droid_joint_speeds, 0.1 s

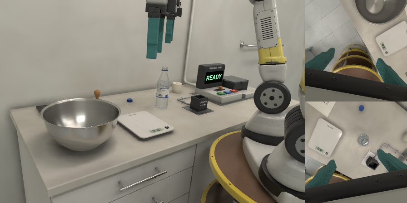R joints 18 8 -2 77 -8 91 -20, 500 -369 351, 0 0 -100, 0 -100 0, 110. L joints -17 7 -1 85 -9 90 16, 503 98 356, 0 0 -100, 0 -100 0, 110. Camera 424 751 444, 11 -94 -34, -99 -14 7

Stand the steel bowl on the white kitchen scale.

[0.00, 0.01, 0.00, -0.02, 0.00, 0.02, 0.00, 0.00, 0.00, 0.01, 0.00, 0.00, 0.00, 0.00, -0.01, 0.00]
